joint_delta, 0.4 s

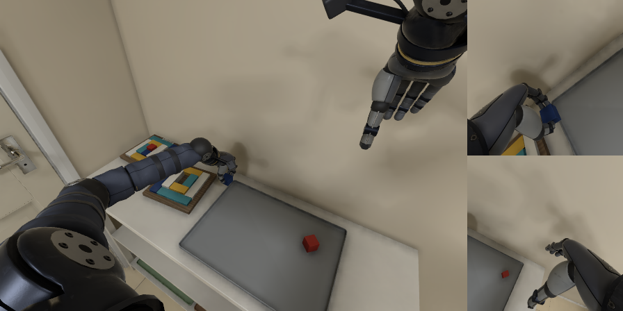R joints 114 9 -77 90 -103 100 -101, 506 55 1302, 0 0 -100, 100 0 0, 96, tips 15 -12 123, 21 106 124, 4 106 125, -13 107 122, -28 104 102. L joints 27 58 -32 86 50 -51 19, 582 436 893, 2 0 -100, -100 -4 -2, 31, tips 15 -23 124, 23 -69 125, 7 -69 125, -10 -43 56, -22 -42 50. Torso joints 770. Base. Camera 118 52 1492, 62 47 -63, 60 -80 0

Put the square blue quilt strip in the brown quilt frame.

L446574539436603563435485t501490498i499505499m499505499r500501500l500500501
